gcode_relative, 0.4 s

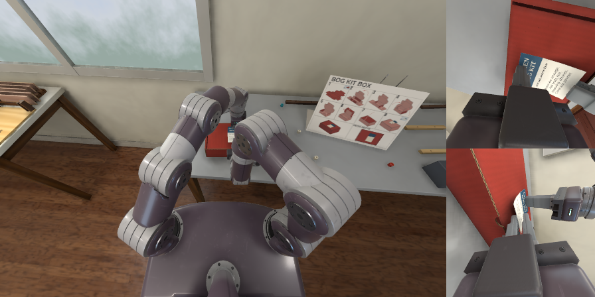R 450 -62 102, 94 1 -35, 35 1 94, 12. L 557 -59 93, 17 0 -99, -99 0 -17, 0. Base. Head 0 57. Camera 10 0 719, 54 0 -84, 0 -100 0

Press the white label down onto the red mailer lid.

T1 G91 G1 X-43.5 Y-0.2 Z-11.0 A0.0 B3.1 C-0.4 S12.3
T2 G91 G1 X-0.3 Y-0.1 Z0.2
